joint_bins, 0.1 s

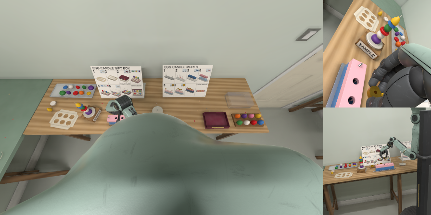R joints -20 0 122 19 -89 -37, 472 223 979, 9 -5 -99, 50 86 0, 19, tips 19 37 149, 31 74 150, 8 75 150, -14 52 67. Torso joints 755. Base. Camera 90 -14 1714, 43 -10 -90, -23 -97 0

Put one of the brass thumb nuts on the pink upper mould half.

128 132 123 135 124 116 9 128 128 128 128 128 128 128 128 128 128 128 128 128 128 128 128
